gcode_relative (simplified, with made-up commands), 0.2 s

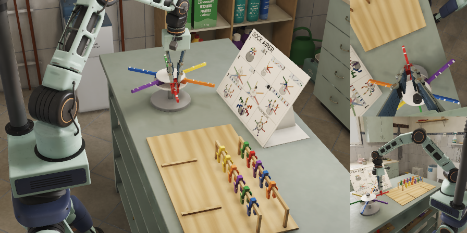R 488 335 1026, -1 1 -100, -99 13 1, 14. Base. Camera 3 -1294 1980, 24 80 -55, 96 -28 0

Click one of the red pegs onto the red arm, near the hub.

G91 G1 X-0.9 Y0.2 Z-17.9 A0.0 B0.0 C0.0 S0.0
